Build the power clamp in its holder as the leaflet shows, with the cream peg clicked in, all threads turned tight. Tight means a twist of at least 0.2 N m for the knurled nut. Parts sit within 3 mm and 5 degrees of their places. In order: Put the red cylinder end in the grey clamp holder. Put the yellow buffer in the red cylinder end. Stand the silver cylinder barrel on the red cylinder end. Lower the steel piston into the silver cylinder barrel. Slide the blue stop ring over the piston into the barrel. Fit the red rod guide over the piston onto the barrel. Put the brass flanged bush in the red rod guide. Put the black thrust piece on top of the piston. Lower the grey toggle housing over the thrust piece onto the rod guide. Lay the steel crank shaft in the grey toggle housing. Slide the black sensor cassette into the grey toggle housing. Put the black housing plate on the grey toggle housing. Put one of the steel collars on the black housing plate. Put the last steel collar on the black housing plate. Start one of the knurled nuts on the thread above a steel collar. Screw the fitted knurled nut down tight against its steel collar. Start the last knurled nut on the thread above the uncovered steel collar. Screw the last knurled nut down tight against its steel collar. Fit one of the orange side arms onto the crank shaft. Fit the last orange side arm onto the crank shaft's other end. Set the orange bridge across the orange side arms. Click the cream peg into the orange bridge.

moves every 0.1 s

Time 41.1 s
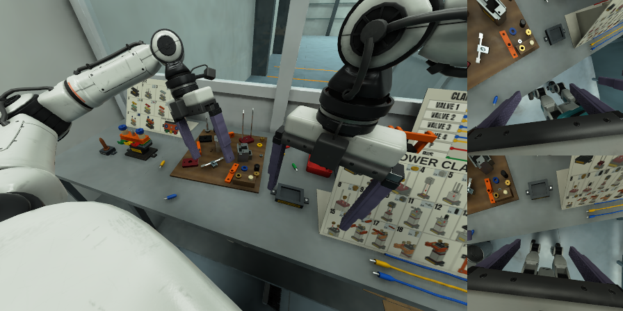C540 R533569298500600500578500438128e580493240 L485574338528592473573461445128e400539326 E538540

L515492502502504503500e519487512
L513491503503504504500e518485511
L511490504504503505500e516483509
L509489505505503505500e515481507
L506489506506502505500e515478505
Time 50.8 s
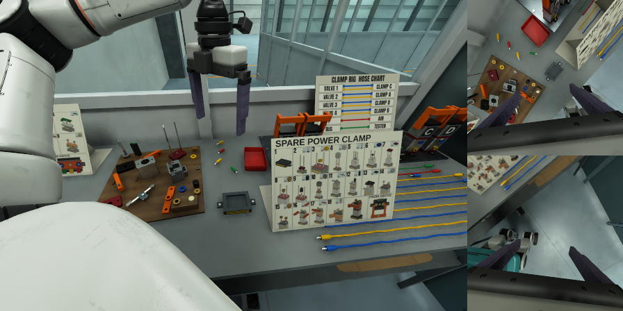C540 R588554220500600500578500438128e609520155 L489554349500600500578500438128e419506329 E538540

hold
hold
hold
hold
hold
E498495
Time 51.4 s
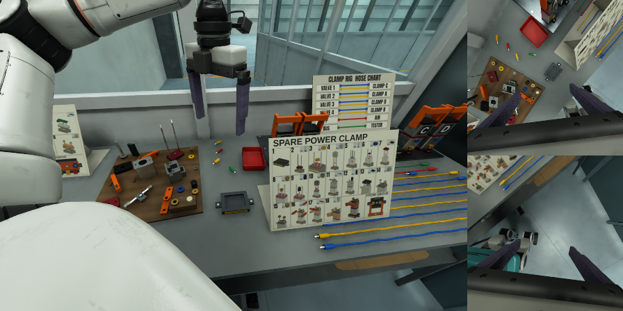C540 R588554220500600500578500438128e609519155 L489554349500600500578500438128e419506329 E538540

E494486
E492482
hold
hold
hold
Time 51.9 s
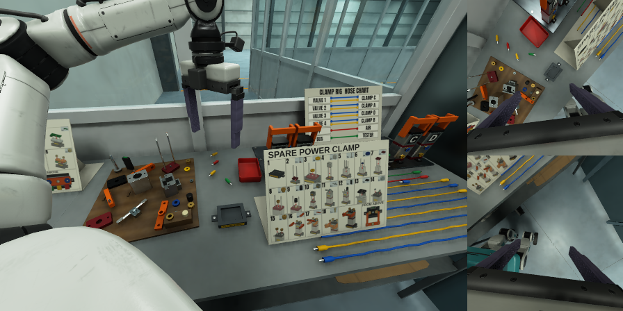C536 R588556222500600500580500440128e611521158 L486555348500600500580500440128e416507326 E536536

hold
hold
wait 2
L494501505500504500460
L486503512500510500460
L476506521500517500460
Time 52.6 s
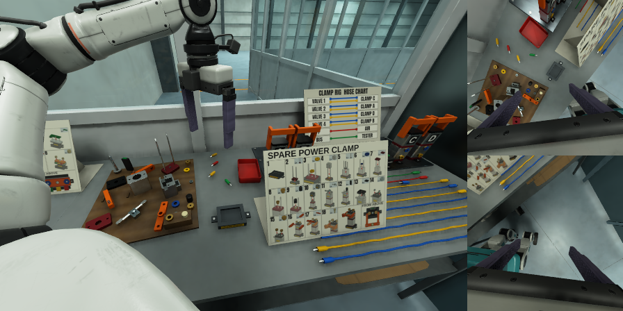C536 R588556222500600500580500440128e611521158 L481556352500600500573500432114e414509326 E536536

L467508529500522500460
L461510534500526500473
L459511536500529500500e484514496
L458512537501530501500e487511496
L458512538501530501500e491511498
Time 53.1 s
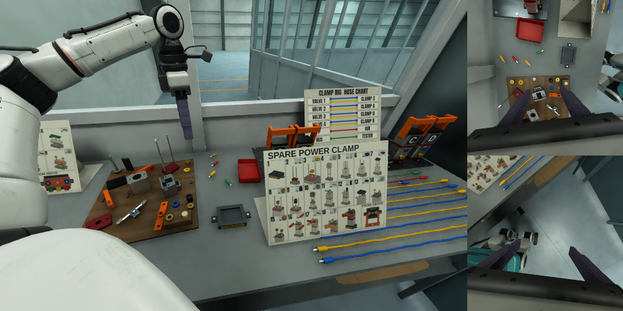C536 R588556222500600500580500440128e611521158 L460562371500600500529500404076e406517325 E536536

L458513538501530501500e494510499
L458514538501529500500e497506500
L458515537501529500500
L458515537501529501500
L459515537501529501500
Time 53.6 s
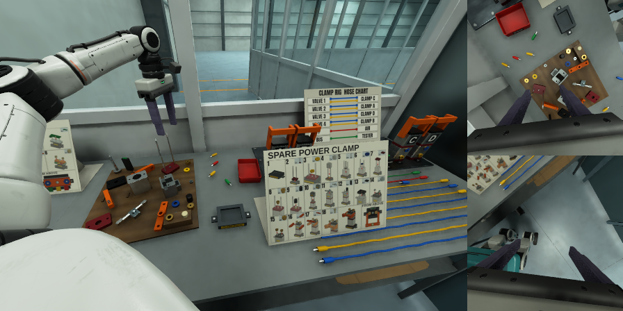C536 R588555222500600500580500440128e611521158 L436570392500600499473499404076e406521326 E536536

L462515535501528501500
L467516530502523501500
L475515524502518500500
L486515515502511500500
L495514507501504501500
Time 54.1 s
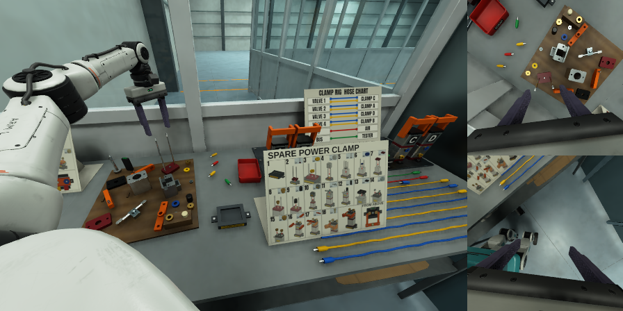C536 R588555222500600500580500440128e611521158 L423579404500600499443500418076e413524330 E536536

L499508503501501501500
hold
hold
hold
L501509500
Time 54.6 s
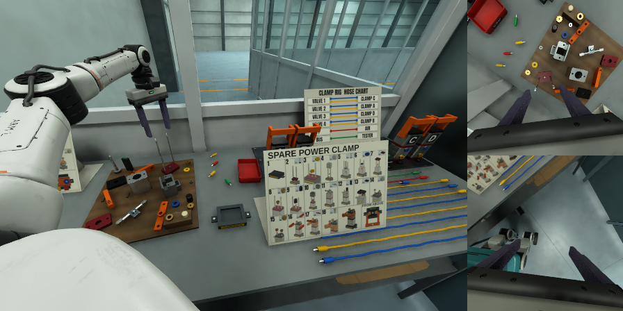C536 R588555222500600500580500440128e611521158 L423581404500600500442500418076e413524330 E536536

L502518501
L501526501e497506501
L501530500
L500532500
L500532500
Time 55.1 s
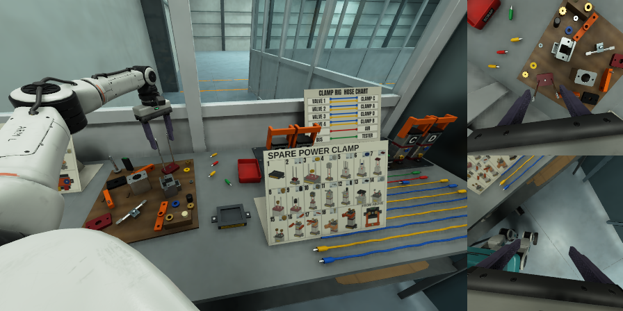C536 R588556222500600500580500440128e611521158 L423596404500600500443500418076e411529330 E536536

L500532500
L500530500
L500524500500501500500
L500517500
L501509500
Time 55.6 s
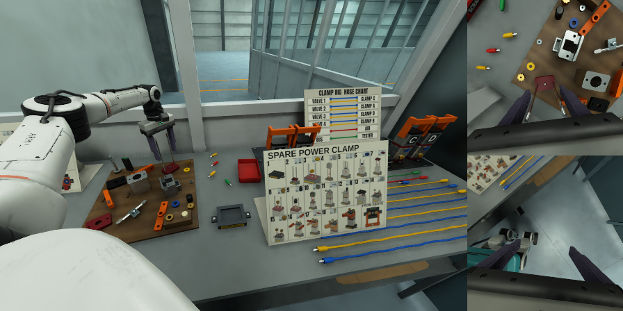C536 R588556222500600500580500440128e611521158 L423610404500600500442500419076e411534331 E536536

hold
hold
L499499501500500500460
L499500500500500500460
L500500500500500500460
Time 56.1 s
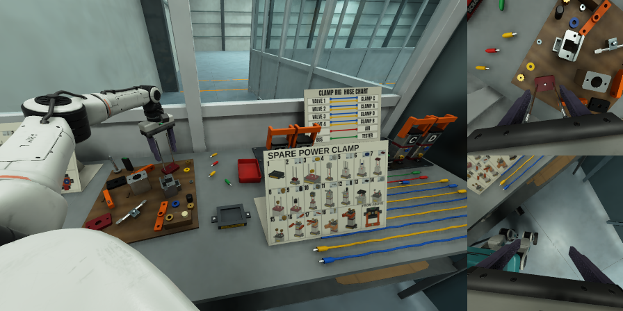C536 R588556222500600500580500440128e611521158 L423610404500600500442500419066e411535331 E536536

hold
L501500500500500500460
L501500500500500500490
L500500500500500499490
L500500500500500499490
L501500500500500500500
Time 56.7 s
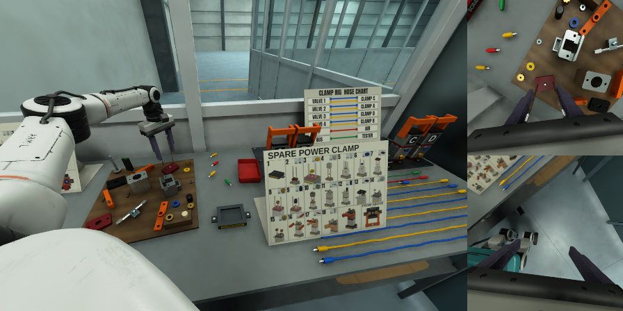C536 R588556222500600500580500440128e611521158 L423610404500600500442500419060e410535331 E536536

hold
hold
hold
hold
L500490500
L503480499
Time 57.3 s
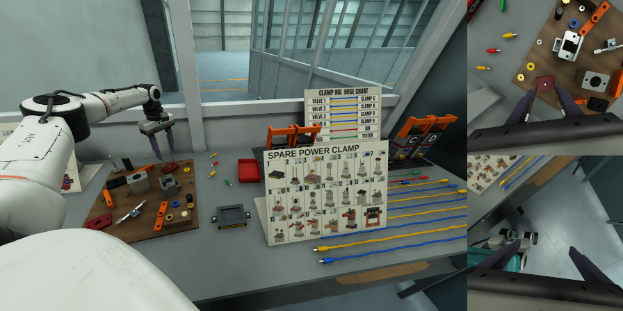C536 R588556222500600500580500440128e611521158 L423608404500600500442500419060e410534330 E536536

L516473492500504500500e495488496
L532472484500509500500e491486492
L544481478500511499500e492490494
L550492474500513499500
L552498472500514500500
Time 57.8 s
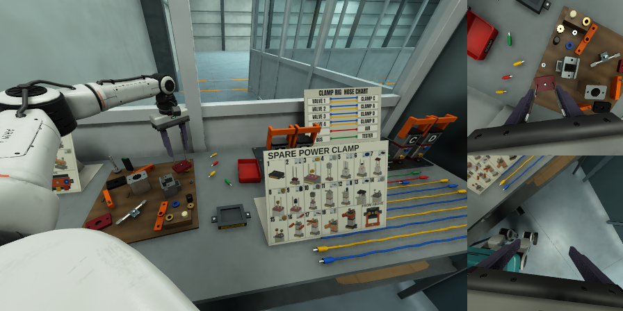C536 R588556222500600500580500440128e611521158 L444599393499600501427500431060e407529328 E536536

L553498470499514500500
L552498467499514499500
L549498465500515499500e506496503
L546499462500515499500e507494503
L544499459499514500500e510493504
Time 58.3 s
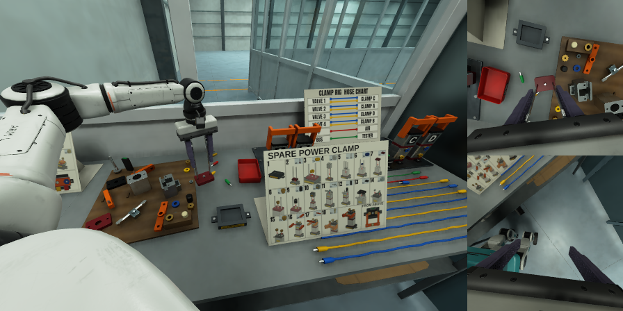C536 R588556222500600500580500440128e611521158 L471599374500600501411500454060e410528329 E536536

L541500456499514500500e511495505
L539501454499514500500e512494505
L536501453499514499500e513494505
L534501453499514499500e516495506
L530502458500512500500e519496507
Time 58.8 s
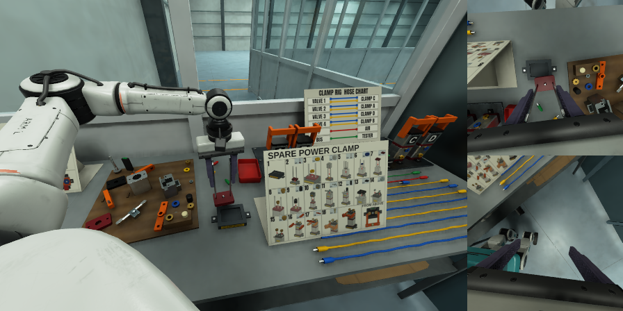C536 R588556222500600500580500440128e611521158 L491601348500600500402500479060e417525332 E536536

L525506466500510500500e518495506
L516509480499506499500
L506511492
L501507498
L500501500
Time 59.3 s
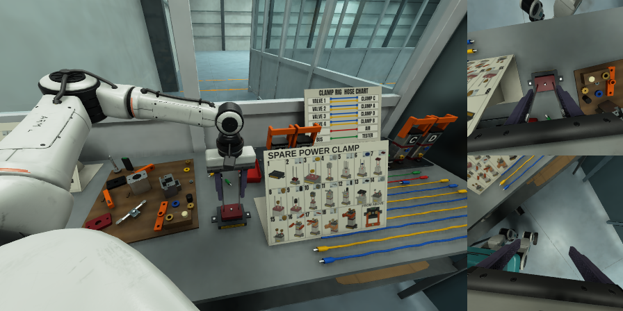C536 R588555222500600500580500440128e611521158 L497605341501600500401500486060e423524334 E536536

hold
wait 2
L499500499500501501500
L499502498
L500503499
L500504499
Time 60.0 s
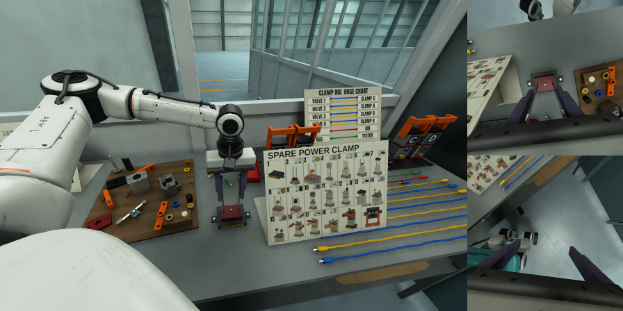C536 R588556222500600500580500440128e611521158 L496607341500600500401500487060e423525335 E536536

L500504499
L500504499
L500504500
hold
hold
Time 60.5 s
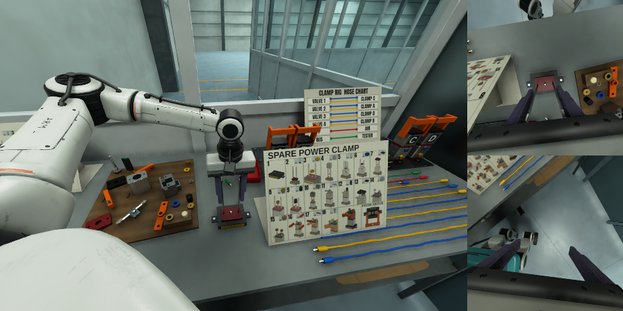C536 R588556222500600500580500440128e611521158 L496609340500600500401500487060e423526335 E536536

hold
L500498500
hold
hold
hold
L500500500500500500513
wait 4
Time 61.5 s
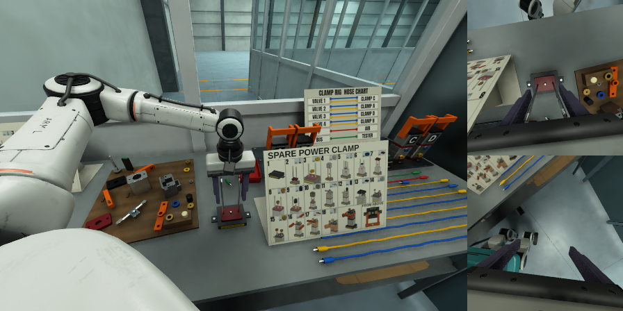C536 R588556222500600500580500440128e611521158 L496609341500600500401500487073e423526335 E536536

hold
L500497500
L500489500
L500476500
L500460499
L500447500e496480494
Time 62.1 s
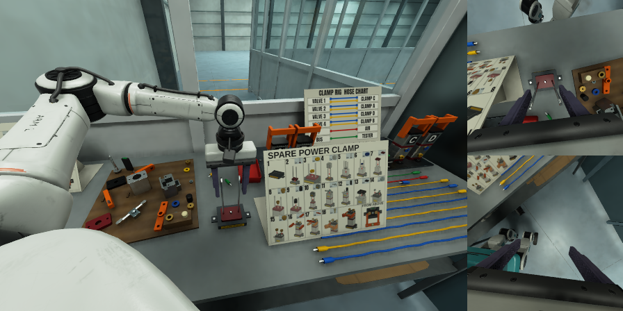C536 R588556222500600500580500440128e611521158 L496598340500600500401500487073e422523334 E536536

L500442500
L495448505499496500468
L484464516495487499500
L474484527492479498500
L468507534490473497500
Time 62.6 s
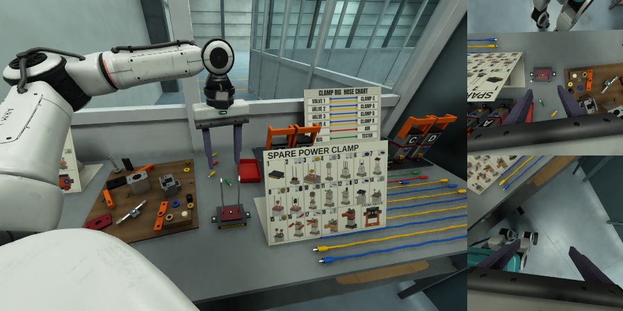C536 R588556222500600500580500440128e611521158 L490575347503600494405501469054e417518331 E536536

L466522537490471496500e475518493
L466527538491471494500e477516492
L467527538492471493500
L468528538493472493500
L469530538494473492500
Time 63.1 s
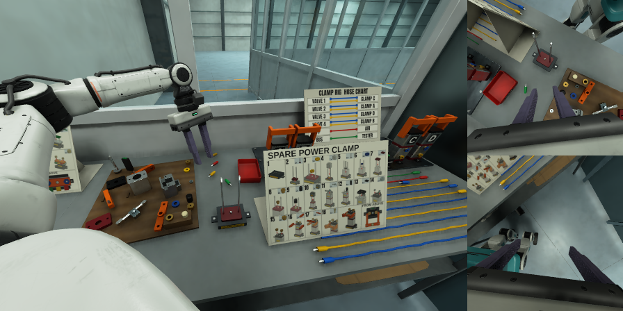C536 R588556222500600500580500440128e611521158 L472589368522596481436500424041e405528327 E536536

L469531538495473492500
L470532538496473491500
L471534538498473491500
L471534538499474491500
L471534538499475490500
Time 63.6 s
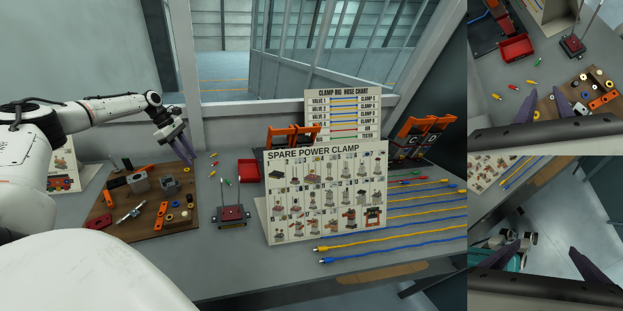C536 R588556222500600500580500440128e611521158 L455607389546588491482499402041e401537325 E536536

L474532536500477491500
L478529531501480493500
L485525523502485495500
L493521512502492497500
L499515504
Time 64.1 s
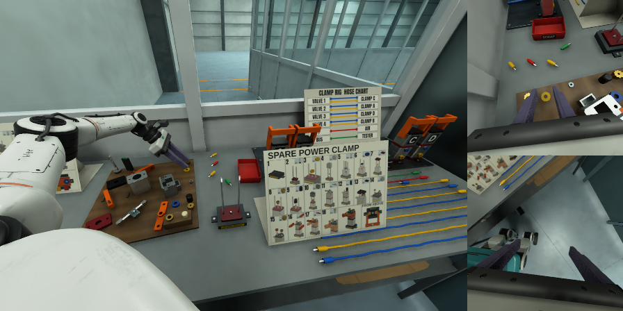C536 R588556222500600500580500440128e611521158 L445623403557582508514500401041e403544327 E536536

L500507501
hold
hold
L501506500
L501513500
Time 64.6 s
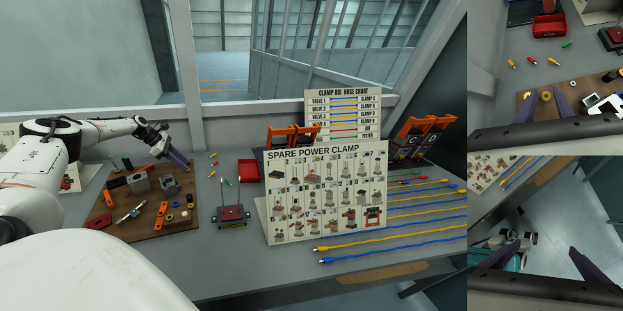C536 R588556222500600500580500440128e611521158 L445625403557582508514500401041e404545327 E536536

L500514500
L500512500
L500507500
hold
hold
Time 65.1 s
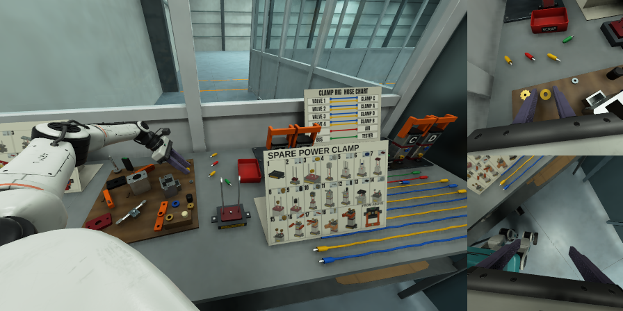C536 R588556222500600500580500440128e611521158 L445630403557582508514501401041e406548328 E536536

L500500500499500500460
hold
hold
hold
hold
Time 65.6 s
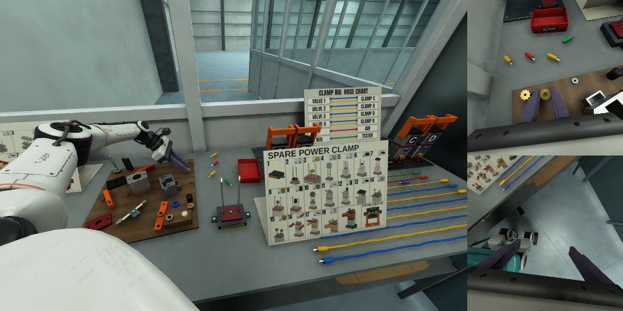C536 R588556222500600500580500440128e611521158 L445630403557582508514500401027e407548328 E536536

hold
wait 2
L502491499
L506480496501499500500
L517471488501498500500
L528466479500497500500
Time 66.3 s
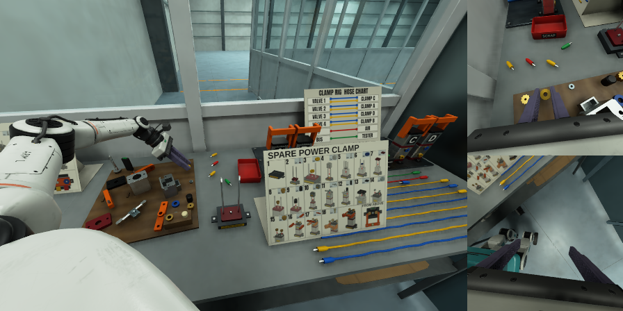C536 R588556222500600500580500440128e611521158 L448623401556582510516501401026e400543324 E536536

L535463475499497500500
L539463473499497499500
L539464471499496499500
L538464470499496499500
L537464468499496500500
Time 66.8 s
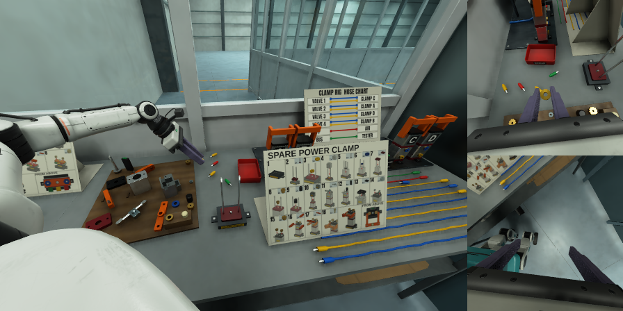C536 R588556222500600500580500440128e611521158 L468602386556582514523501403026e389540315 E536536

L536466465499496500500
L534468462499496499500
L532469459499496499500
L529471457499496500500
L528473455499496500500
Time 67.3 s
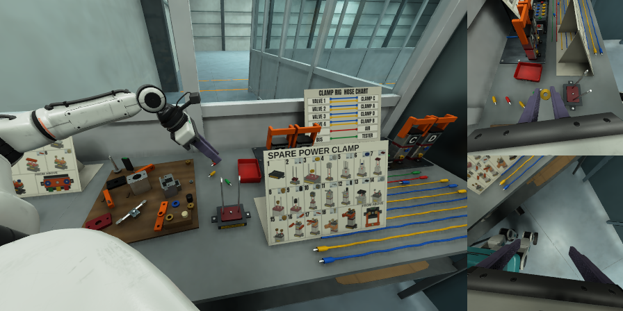C536 R588556222500600500580500440128e611521158 L486584364554582519532501405026e387539312 E536536

L527474453499496499500
L524479454499496499500
L520498462499496500500
L515520472499497500500
L508535485
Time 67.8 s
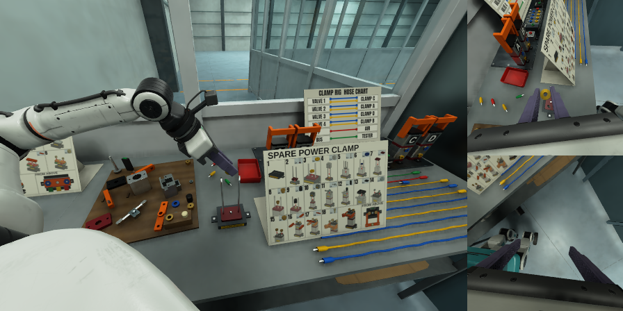C536 R588556222500600500580500440128e611521158 L498580342552582523539501408026e390537315 E536536

L502540496
L499543500
L499543500
L500543500
L500542500
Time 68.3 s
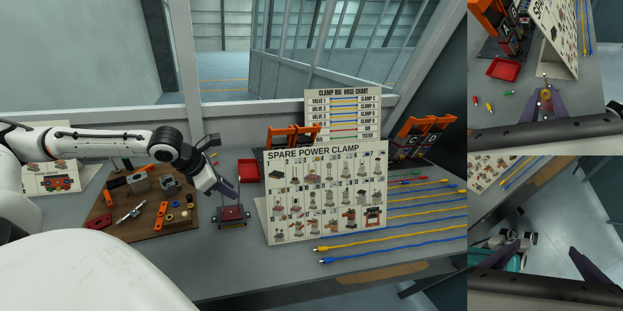C536 R588556222500600500580500440128e611521158 L499604341553582522539500408026e389540315 E536536

L499541500
L499538500
L499530500
L500520500e505501506
L500510500e503499504
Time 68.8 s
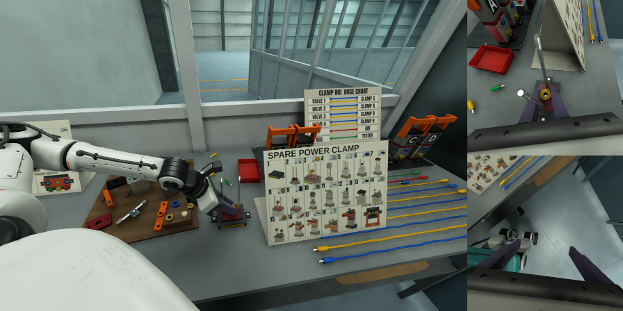C536 R588556222500600500580500440128e611521158 L499622341553582522539500408026e392543318 E536536

Le501499501
hold
hold
hold
L499501500
L498502500
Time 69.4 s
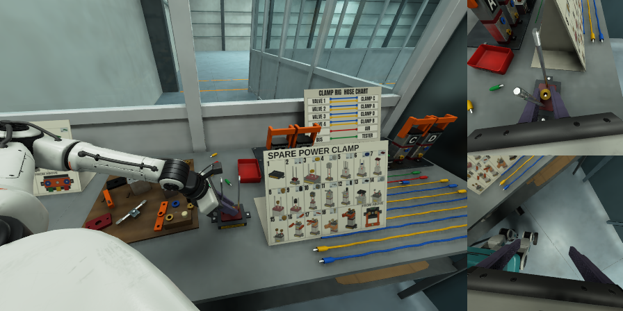C536 R588556222500600500580500440128e611521158 L498623341553582523539500408026e392543318 E536536

L498503500
L500505500
L500506500
L500505500
L500504500
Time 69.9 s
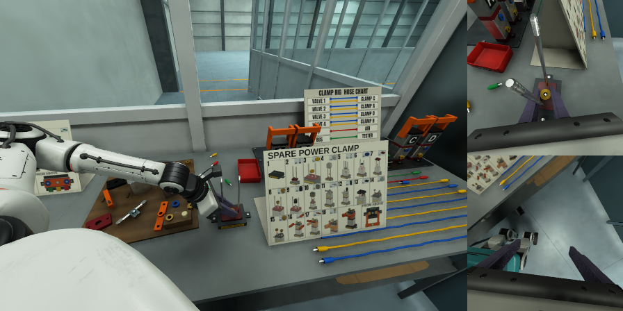C536 R588556222500600500580500440128e611521158 L498626341553582523539500408026e393543318 E536536

L500503500
hold
hold
L500500500
hold
hold
hold
L500500500500500500511
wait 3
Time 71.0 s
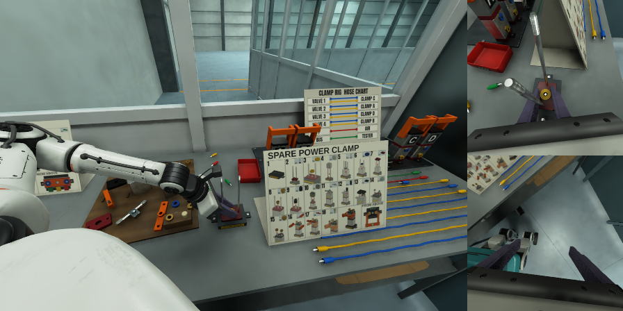C536 R588556222500600500580500440128e611521158 L498626341553582523539500408037e393543318 E536536

hold
hold
L500498500
L500489500
L500478500
L500462500
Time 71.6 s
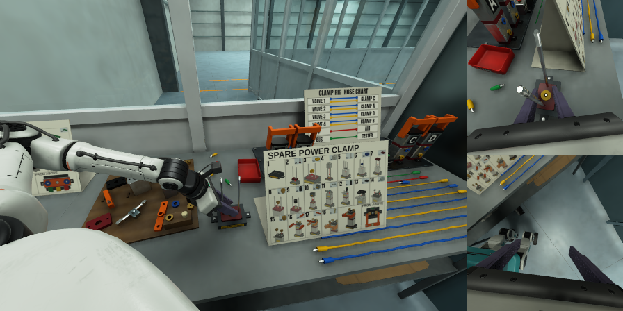C536 R588556222500600500580500440128e611521158 L498621341553582523539500408037e391542317 E536536

L500447500
L500441500
L501439500
L501438500
L497441502499500500528
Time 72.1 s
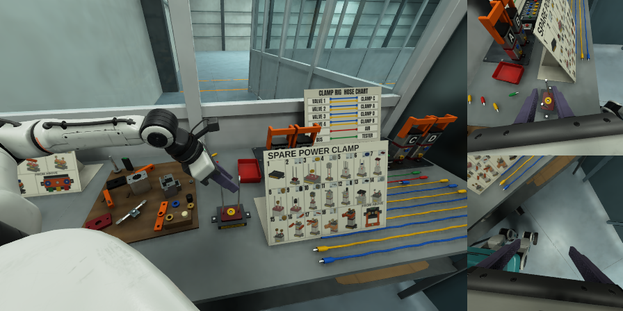C536 R588556222500600500580500440128e611521158 L498589341553582523539500408037e388539314 E536536

L481455507498500503500
L463472513497499506500
L450493518496497508500
L443510521495496510500
L441518522495497510500e487508480
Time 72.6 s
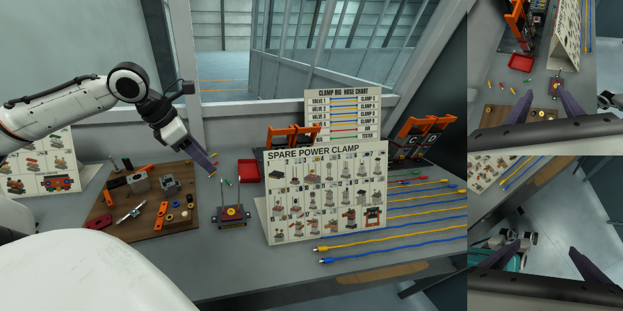C536 R588556222500600500580500440128e611521158 L477577349542589519542500409065e383539307 E536536

Re501501501 L440519521495497510500e489509483
L440520521495496511500
L441520521496496511500
L441522520495496511500
L441523520495496510500
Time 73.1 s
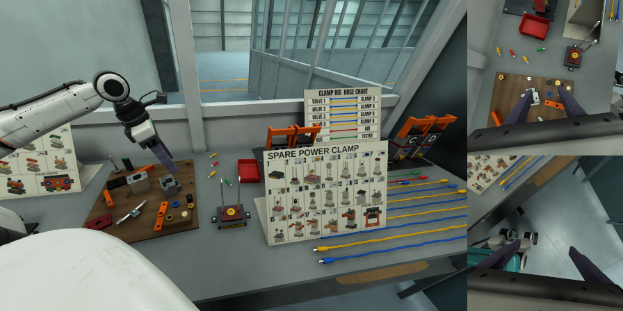C536 R588556222500600500580500440128e611521158 L445588360524596512548499412065e378542299 E536536

L442524520495496510500
L442524520495497510500
L443525520495497510500e503500504
L445525519496496510500e504501507
L451523517496497509500
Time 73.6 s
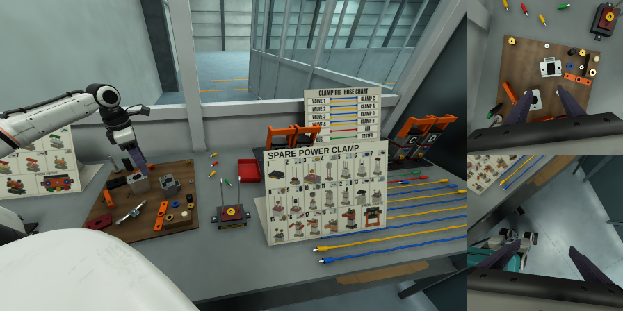C536 R588556222500600500580500440128e611521158 L413601371507600503553499415065e379542300 E536536

L460522514497498507500
L475520509499498505500
L489517504500499503500
L497510502
hold
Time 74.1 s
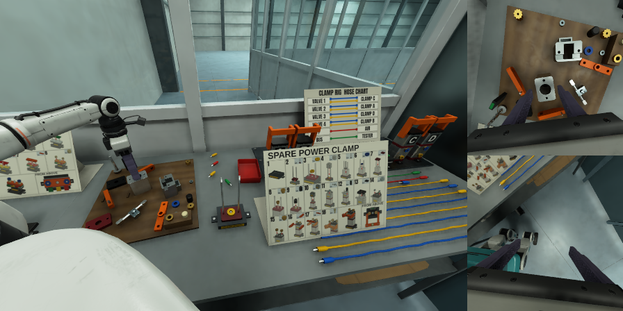C536 R588556222500600500580500440128e611521158 L402611375500600500555500417065e380541303 E536536

hold
hold
L499509499
L499517498500499500500
L499519499
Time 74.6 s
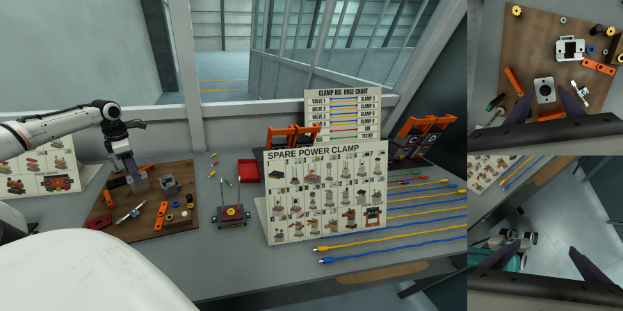C536 R588556222500600500580500440128e611521158 L401614375500600500556500417065e380541303 E536536

L500516500
L500510500
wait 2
L500500500500500500460
L500500500500500500460
L500500500500500500460
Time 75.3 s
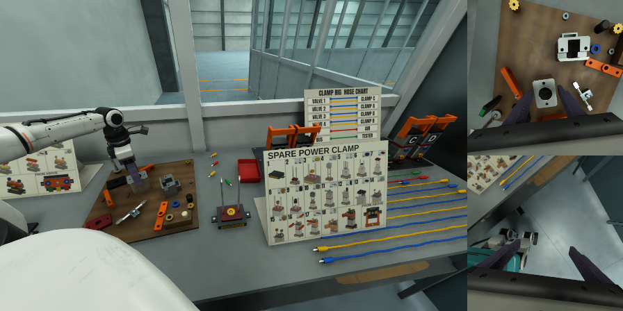C536 R588556222500600500580500440128e611521158 L401619375500600500556500417065e380541303 E536536

hold
L500500500500500500460
L500500500500500500490
L500500500500500500490
L500500500500500500490
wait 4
L500490500
L502478500
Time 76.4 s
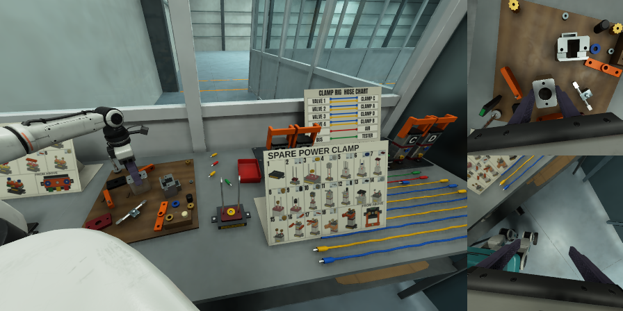C536 R588556222500600500580500440128e612521158 L401618374500600500556500417052e380541303 E536536

L512464497500502500500
L523454492500503500500
L537457487500505500500
L547464484500506500500
L551468483500507500500
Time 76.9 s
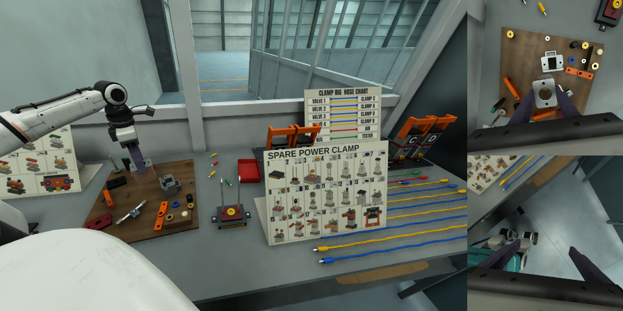C536 R588556222500600500580500440128e612521158 L416598369499600500550501413052e381540304 E536536

L551469482500507499500
L552470482500507499500
L553470482500507499500
L553471482499508500500
L553473481499508500500e525489525
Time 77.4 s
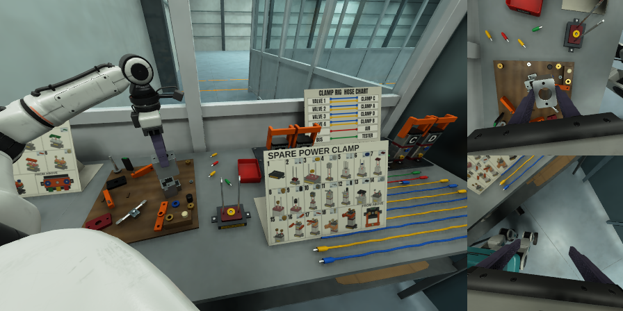C536 R588556222500600500580500440128e611521158 L444582359499600500537500407052e389537314 E536536

L554474481500507499500e527485525
L554475481500507499500e530485525
L554477481500508500500e534485525
L555478481500508500500e539482524
L555478481500507499500e542480521
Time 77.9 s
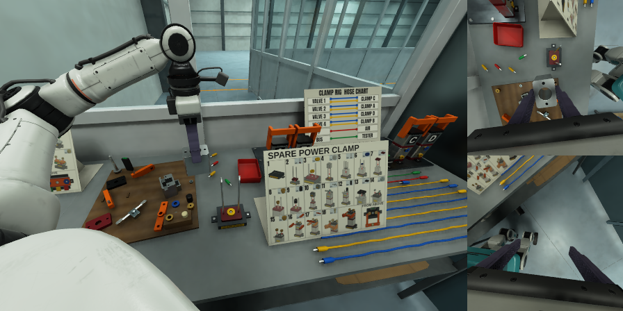C536 R588556222500600500580500440128e611521158 L474569348499600500524500403052e408529328 E536536

L553481481500507499500e543479517
L546489484500507500500e536480511
L537499487500505500500e528487507
L520508493500502499500e513498504
L506513498500501499500e500503501
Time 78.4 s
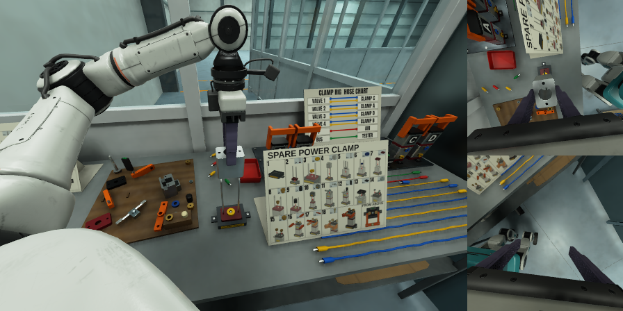C536 R588556222500600500580500440128e611521158 L496566340499600500514500401052e425521334 E536536

L499509500e497504500
L499502500e499502500
hold
hold
hold
L499499500
